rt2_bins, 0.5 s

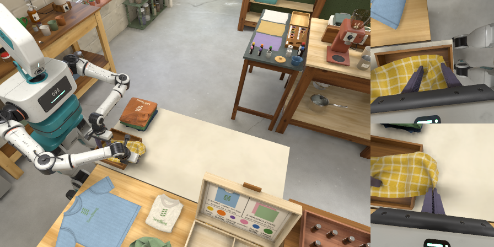R 579 -37 848, 2 37 -93, 100 -1 2, 2. L 362 -32 828, 0 -11 -99, -100 -3 0, 58. Base. Camera 1103 -588 2018, -24 60 -76, 93 37 0

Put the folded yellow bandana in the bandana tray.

0 128 128 128 128 128 128 249 128 128 144 128 128 128 140 128 128 128
